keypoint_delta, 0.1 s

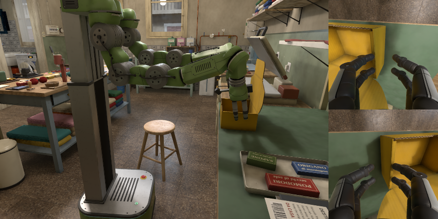R 326 308 838, 27 93 25, 22 -31 92, 40, tips 18 -28 147, 18 28 147, -18 27 147, -18 -28 147. L 391 308 1105, 12 93 -35, 22 32 92, 40, tips 19 28 147, 18 -28 148, -18 -27 146, -18 28 147. Base. Camera 1218, 0 33 94, 100 0 0

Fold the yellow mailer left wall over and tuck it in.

R497504502505498501504501492i500498500m500501500r500500500 L501504499502494488507505515i500505499m500500500r500500500 B500500500
